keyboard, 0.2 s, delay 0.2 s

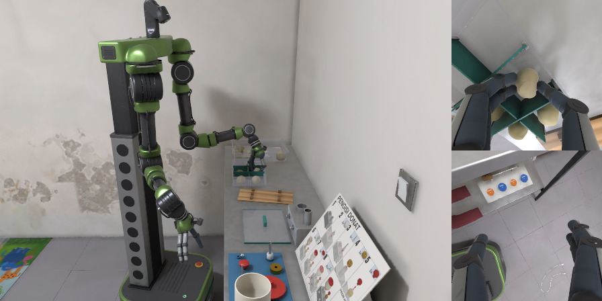R -143 869 1157, 25 91 -34, -37 -24 -90, 126, tips 0 -75 146, 12 74 147, -12 74 147. L 173 828 1856, 0 100 4, 71 3 -71, 30, tips 0 24 146, 12 -23 147, -12 -23 146. Base. Camera 1672, 0 36 93, 100 1 0

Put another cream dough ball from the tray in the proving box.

L> x2
